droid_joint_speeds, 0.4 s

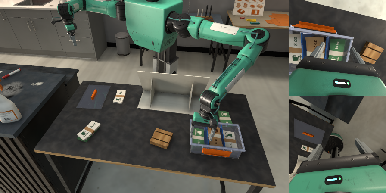R joints 92 84 -81 125 -84 99 -115, 424 -419 323, 0 -1 -100, -39 -92 1, 110. L joints 45 94 -74 104 76 -49 -133, 445 619 101, 25 8 -96, 49 -87 6, 86. Torso joints 788. Base. Camera 1097 824 893, -58 -51 -64, -64 77 -2

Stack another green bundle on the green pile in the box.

[0.00, 0.00, 0.00, 0.00, 0.00, 0.00, 0.00, 0.00, 0.02, -0.04, 0.04, -0.04, 0.15, -0.21, -0.08, 0.59, 0.000, 0.000, 0.000, 0.000]
